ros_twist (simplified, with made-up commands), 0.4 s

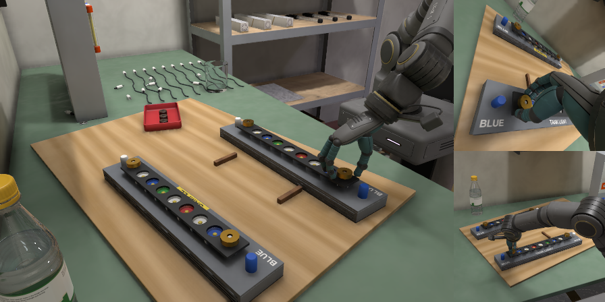R 483 253 69, 0 0 -100, 91 -42 0, 33, tips 13 16 105, 18 62 105, 3 61 105. Base. Camera 910 655 411, -38 -80 -47, -90 44 -3

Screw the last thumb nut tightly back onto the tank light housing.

twist: {linear: {x: -0.004, y: 0.000, z: -0.001}, angular: {x: 0.00, y: -0.01, z: 1.56}}
gripper: {position: 0.034}
thumb: {thumb_x: 0.000, thumb_y: 0.000, thumb_z: 0.000}
index: {index_x: 0.000, index_y: 0.000, index_z: 0.000}
middle: {middle_x: 0.000, middle_y: 0.000, middle_z: 0.000}
cmd_vel: {linear: {x: 0.000, y: 0.000}, angular: {z: 0.000}}
